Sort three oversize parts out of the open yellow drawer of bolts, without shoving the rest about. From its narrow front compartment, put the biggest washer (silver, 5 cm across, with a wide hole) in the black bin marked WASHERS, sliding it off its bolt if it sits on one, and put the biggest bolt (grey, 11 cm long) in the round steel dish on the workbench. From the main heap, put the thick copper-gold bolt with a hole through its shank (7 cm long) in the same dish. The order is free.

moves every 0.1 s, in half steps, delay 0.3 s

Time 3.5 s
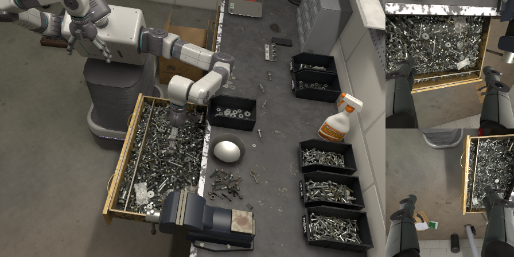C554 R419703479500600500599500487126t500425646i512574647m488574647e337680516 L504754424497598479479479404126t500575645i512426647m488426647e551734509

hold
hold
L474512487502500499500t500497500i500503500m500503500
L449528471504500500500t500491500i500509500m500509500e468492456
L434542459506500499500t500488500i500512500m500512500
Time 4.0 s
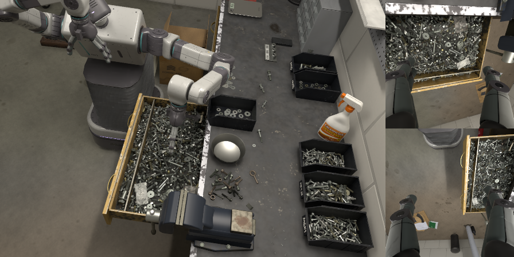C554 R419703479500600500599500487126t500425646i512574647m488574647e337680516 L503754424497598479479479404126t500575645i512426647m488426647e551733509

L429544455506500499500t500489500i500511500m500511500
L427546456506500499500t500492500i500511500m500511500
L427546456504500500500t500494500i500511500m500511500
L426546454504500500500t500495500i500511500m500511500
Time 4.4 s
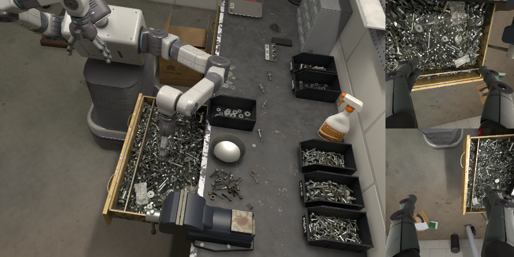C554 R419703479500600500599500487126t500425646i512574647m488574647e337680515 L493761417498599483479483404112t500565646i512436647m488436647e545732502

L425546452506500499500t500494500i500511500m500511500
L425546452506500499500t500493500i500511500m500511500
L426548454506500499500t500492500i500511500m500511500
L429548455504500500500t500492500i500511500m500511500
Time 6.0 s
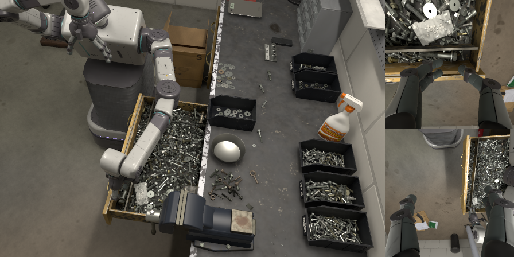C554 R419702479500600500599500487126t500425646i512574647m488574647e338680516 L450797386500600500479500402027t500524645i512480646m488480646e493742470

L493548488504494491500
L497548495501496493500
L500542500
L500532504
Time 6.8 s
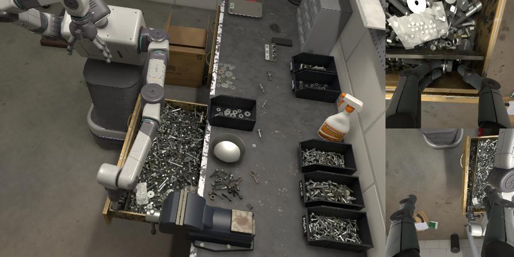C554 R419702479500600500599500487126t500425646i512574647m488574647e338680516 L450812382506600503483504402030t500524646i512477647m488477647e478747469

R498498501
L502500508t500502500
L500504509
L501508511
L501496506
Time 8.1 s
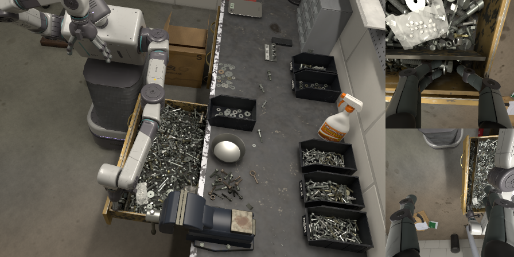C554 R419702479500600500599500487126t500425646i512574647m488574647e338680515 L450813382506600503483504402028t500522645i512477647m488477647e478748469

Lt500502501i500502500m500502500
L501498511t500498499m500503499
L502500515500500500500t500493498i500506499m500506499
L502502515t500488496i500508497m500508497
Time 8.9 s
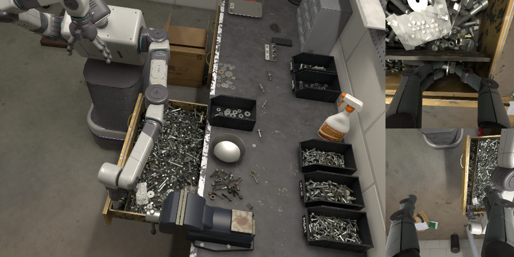C554 R419703479500600500599500487126t500425646i512574647m488574647e338680516 L450814383506600503483504401017t500517644i512483645m488483645e482748469

Lt500501500i500493502
Li500492503m500495502
Li500491503
Lm500495501
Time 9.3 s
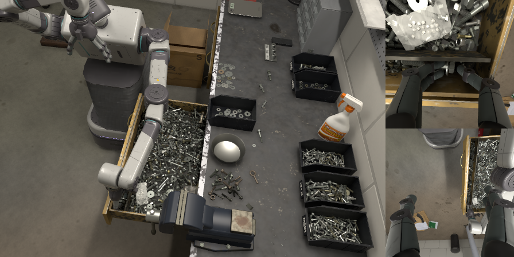C554 R419703479500600500599500487126t500425646i512574647m488574647e338680516 L450814383506600503483504401024t500523646i512483645m488481646e482748469

Li500491502m500495501
Li500490502
hold
Li500491502
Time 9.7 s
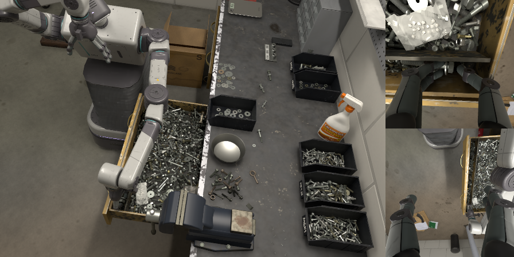C554 R419703479500600500599500487126t500425646i512574647m488574647e338680515 L450814383506600503483504401025t500522645i512482646m488479647e482748469

Li500491502
hold
hold
Lm500498501
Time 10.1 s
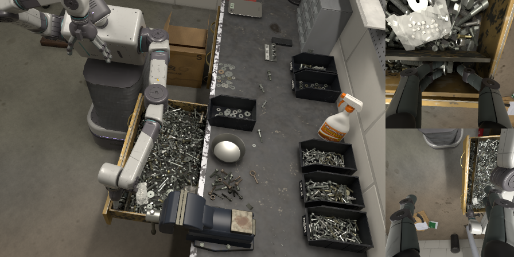C554 R419703479500600500599500487126t500425646i512574647m488574647e338680516 L450814383506600503483504402027t500522645i512479646m488478647e481748469

hold
hold
Li500492502m500499500
Lt500499500i500494502m500501500
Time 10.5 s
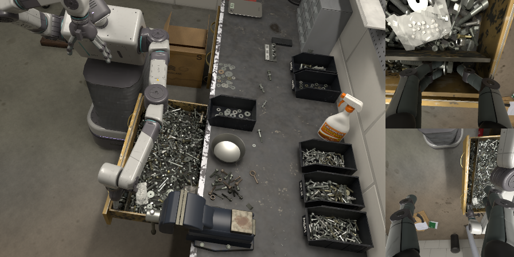C554 R419703479500600500599500487126t500425646i512574647m488574647e338680516 L450814383506600503483504402027t500522645i512479646m488478647e481748469

Lt500495500i500503501m500505500
L498500505i500504501
Lt500495500i500505500m500506500
L497500504t500495500i500505500m500507499
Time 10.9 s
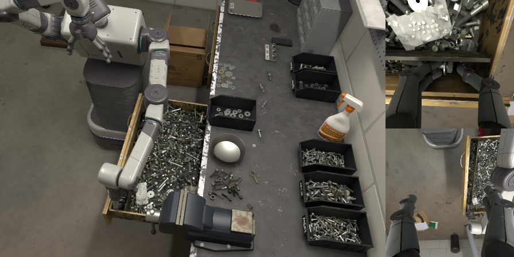C554 R419703479500600500599500487126t500425646i512574647m488574647e338680516 L450814383506600503483504402027t500522645i512478646m488478647e481748469

Lt500495500i500505500m500507499
Lt500500499i500505500m500507499
Lt500501500i500506500m500506500
Li500506500m500505500
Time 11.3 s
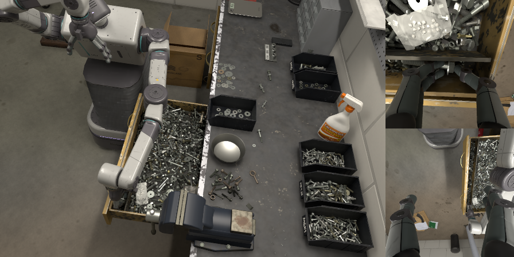C554 R419703479500600500599500487126t500425646i512574647m488574647e338680515 L450814383506600503483504402017t500517646i512482647m488483647e481748469

Li500506500m500506500
Li500506499m500507499
Li500507499m500507499
Li500506499m500502499
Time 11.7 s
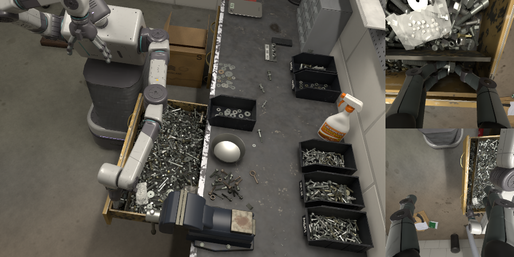C554 R419703479500600500599500487126t500425646i512574647m488574647e338680516 L450814383506600503483504402014t500518646i512487647m488488647e481748469

Li500506500
Lt500488496i500505498m500508497
Lt500477489i500513493m500517492
Lt500467482i500521488m500525487
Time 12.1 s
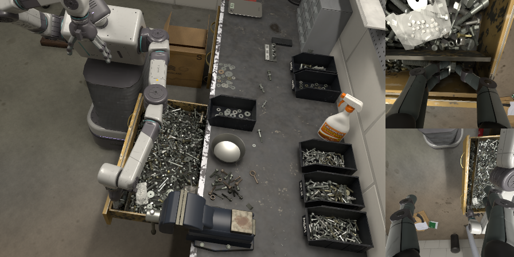C554 R419703479500600500599500487126t500425646i512574647m488574647e338680516 L450814383506600503483504402011t500519646i512492647m488491647e481748469

Lt500468482i500522487m500525486
hold
hold
hold
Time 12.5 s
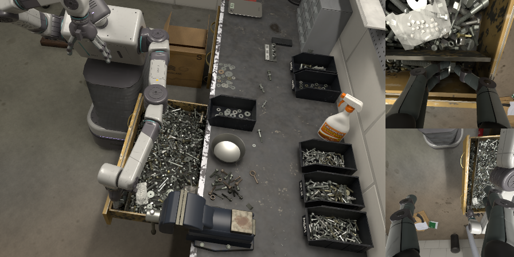C554 R419703479500600500599500487126t500425646i512574647m488574647e338680516 L450814383506600503483504402007t500517645i512493646m488492647e481748469

hold
hold
hold
hold
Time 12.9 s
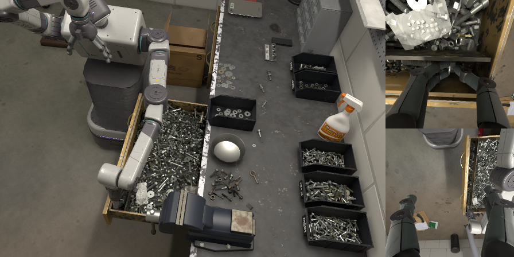C554 R419702479500600500599500487126t500425646i512574647m488574647e338680516 L450814383506600503483504402007t500516645i512493646m488492647e481748469

hold
hold
hold
hold
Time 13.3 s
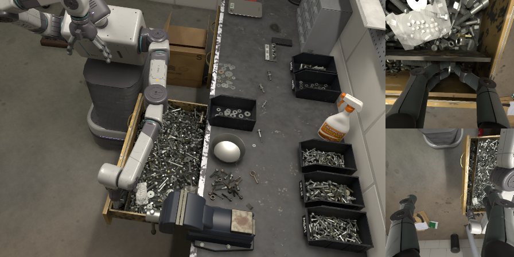C554 R419702479500600500599500487126t500425646i512574647m488574647e338680516 L450814383506600503483504402007t500516645i512493646m488492647e481748469

hold
hold
hold
hold
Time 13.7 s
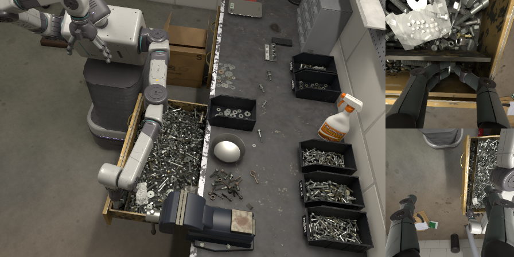C554 R419703479500600500599500487126t500425646i512574647m488574647e338680516 L450814383506600503483504402007t500516645i512493646m488492647e481748469

hold
hold
hold
hold
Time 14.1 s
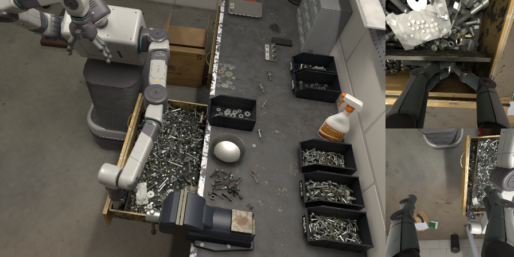C554 R419703479500600500599500487126t500425646i512574647m488574647e338680516 L450814383506600503483504402007t500516645i512493646m488492647e481748469

hold
hold
hold
L501484506
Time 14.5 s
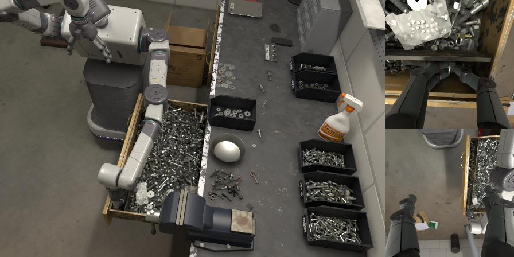C554 R419703479500600500599500487126t500425646i512574647m488574647e338680516 L450814383506600503483504402007t500516645i512493646m488492647e481748469

L501474506
L498466505
L499464507t500470484m500525486
L500454509t500471484i500523487
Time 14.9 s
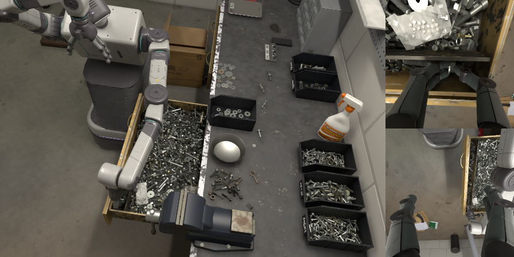C554 R419703479500600500599500487126t500425646i512574647m488574647e338680516 L450813383506600503483504402007t500516645i512493646m488492647e481748469

L501462506m500526486
hold
hold
hold
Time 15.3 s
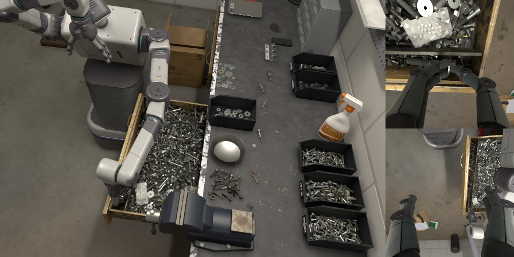C554 R419703479500600500599500487126t500425646i512574647m488574647e338680516 L450805383506600503483504402007t500516645i512492646m488492647e483744469

hold
hold
Lm500526485
L499486507
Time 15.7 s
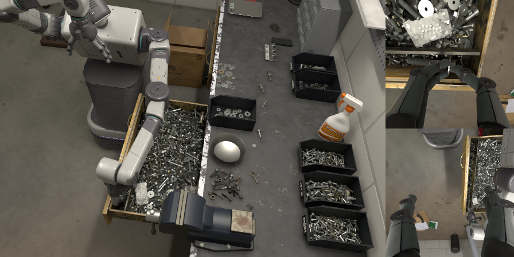C554 R419703479500600500599500487126t500425646i512574647m488574647e338680516 L450805383506600503483504402007t500516645i512492646m488492647e483744469

L500468512
L502446520t500471485
L503428530
L504430532m500527485
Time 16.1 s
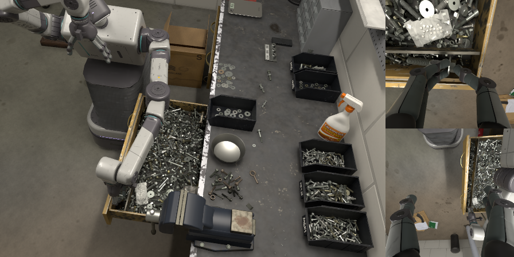C554 R419703479500600500599500487126t500425646i512574647m488574647e338680516 L450803383506600503483504402007t500516645i512492646m488492647e483743469

L503448526
L502470515
L499486507
hold
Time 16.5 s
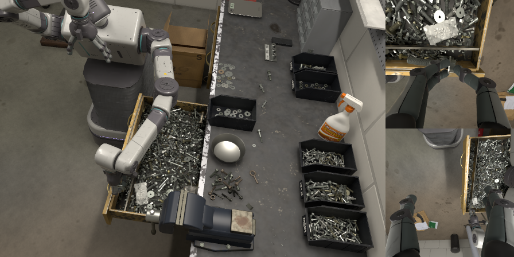C554 R419702479500600500599500487126t500425646i512574647m488574647e338680516 L450790388506600502483503401007t500516645i512492646m488492647e491738470

hold
hold
hold
hold
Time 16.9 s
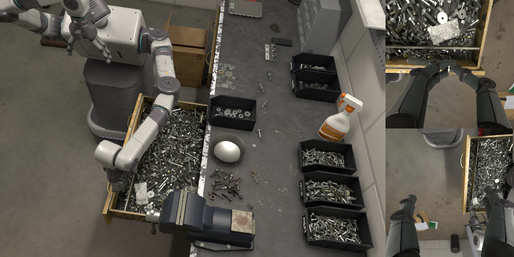C554 R419703479500600500599500487126t500425646i512574647m488574647e338680515 L451788389506600503483504401007t500516645i512492646m488492647e493737470

hold
Li500524486
hold
Lt500472485
hold
hold
hold
hold
Lm500527484
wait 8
Lt500472486
hold
hold
hold
hold
hold
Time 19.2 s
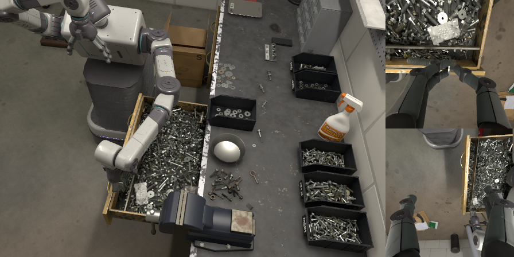C554 R419703479500600500599500487126t500425646i512574647m488574647e338680516 L451788389506600503483504401007t500516645i512493646m488492647e493737470

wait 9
Lm500528484
hold
hold
hold
hold
hold
hold
hold
R506520490491498491500t500503500i500498500m500498500 L501480518496502509500i500524485
R515544473481496483500t500508500i500492500m500492500 L503462535493506520500
R519560464475494480500t500512500i500488500m500488500e456550463 L506452544491508528500
R522562462472494479500t500511500i500489500m500489500e456554463 L506450547491508528500t500472486
R523566460473494476500t500508499i500490499m500490499 L508448548490506531500
R521564461473492476500t500506500i500489500m500489500 L507446549490506531500m500528483
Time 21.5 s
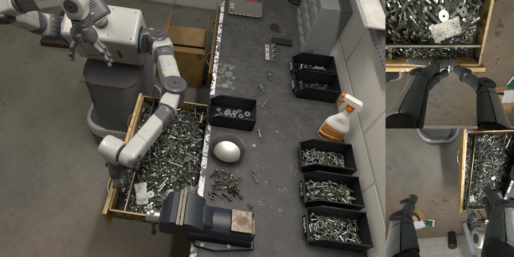C554 R421708475506600494599493488125t500429646i512571647m488571647e334682514 L451784393499600500481499402007t500516645i512493646m488492647e502737473

R521566461471492477500t500505500i500489500m500489500 L507448549490508531500i500524486
R523568460470494475500t500506500i500488500m500488500e460544486 L506448547490508531500
R523568460472494474500t500507500i500489500m500489500 L506450547490508531500
R522568458473494476500t500508500i500489500m500489500 L507450549490508531500
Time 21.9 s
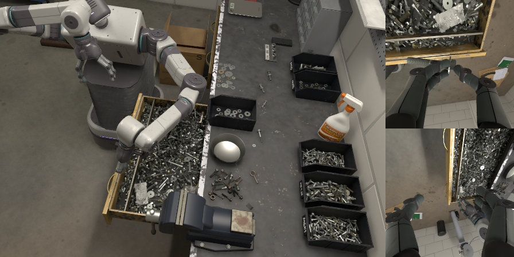C554 R427722466523594475597475497098t500441646i512556647m488556647e324692508 L452774402476597491478486404007t500516645i512493646m488492647e521739481

R524566457473494476500t500508500i500488500m500488500 L506452547490508531500
R527568458474494478500t500509500i500488500m500488500 L507452546490508531500
R536570457483496486500t500509500i500488500m500488500e510550469 L505458538492506527500e520512519
R542566456493498495500t500509500i500488500m500488500e538538465 L502470529495506519500e523508524
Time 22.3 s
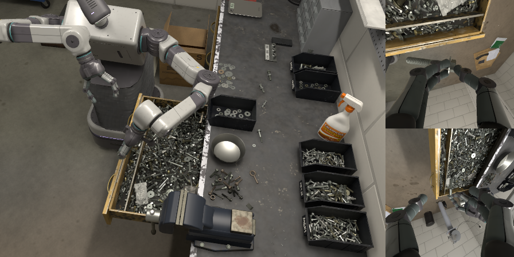C554 R433737456541581458591459508078t500448646i512543647m488543647e316702505 L453764412454588485477472407007t500516645i512493646m488492647e535743490

R538552461t500510500i500495500m500495500e540532469 L501482518
R526538472t500512500i500494500m500494500e530528476 L499492507499500503500
R511514487t500512500
Rt500502500i500498500m500498500
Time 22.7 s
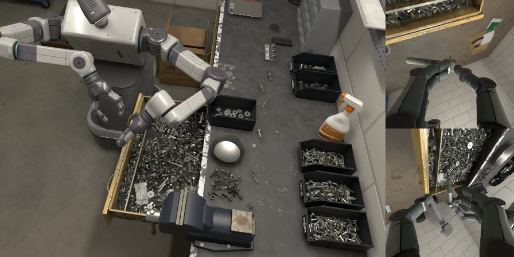C554 R441753446550571450586451517053t500459646i512529647m488529647e318712499 L453755420438576482479461410007t500516645i512493646m488492647e544746499

Rt500509498i500491498m500491498 L499496503
Rt500503500i500499500m500499500
Rt500505499i500497499m500497499
Rt500512497i500493498m500493498
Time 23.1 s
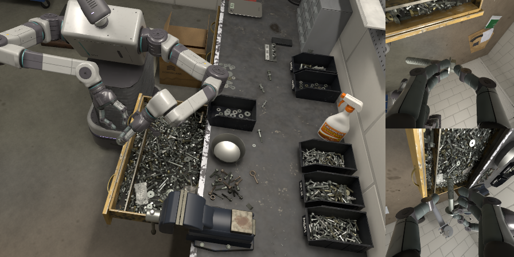C554 R445759442550570450585451517036t500471646i512524647m488524647e322715496 L453755421437575482479461410007t500516645i512493646m488492647e545745500

Rt500502500i500502500m500502500 L499496503
R497494504t500499501
R497492504
R497494504i500503501m500503501 Lt500473487
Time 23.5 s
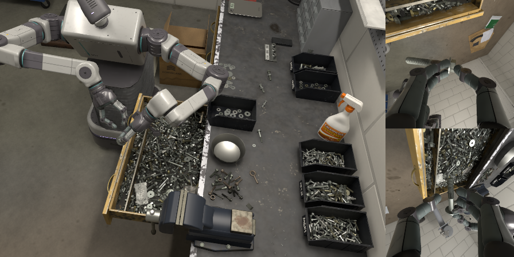C554 R445758442550570450585451517025t500477645i512519646m488519646e322715496 L454755421437575482479461410007t500516645i512493646m488492647e545745500

hold
hold
Lt500472486
hold
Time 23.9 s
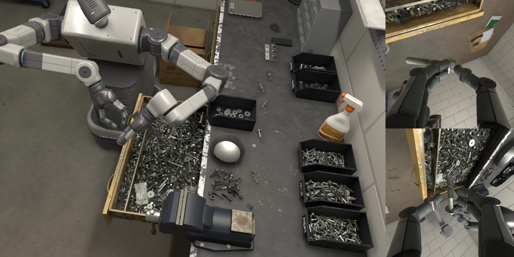C554 R445758442550570450585451517029t500476645i512522646m488522646e322715496 L454755421437575482479461410007t500516645i512493646m488492647e545745500

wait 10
Lm500528483
hold
hold
hold
hold
hold
hold
hold
hold
hold
R510510492
R523524483 Lt500473487
R525530479502502499500
R522526481
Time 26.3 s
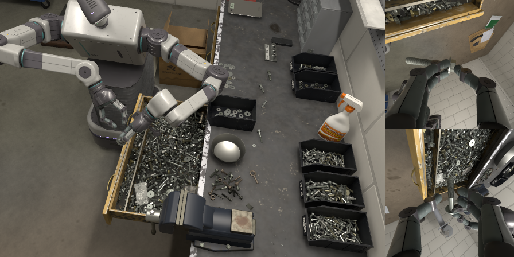C554 R445758442550570450585451517030t500476646i512523647m488523647e322715496 L454755421437575482479461410007t500516645i512493646m488492647e545745500

R516522484
R512516489
hold
R501500502
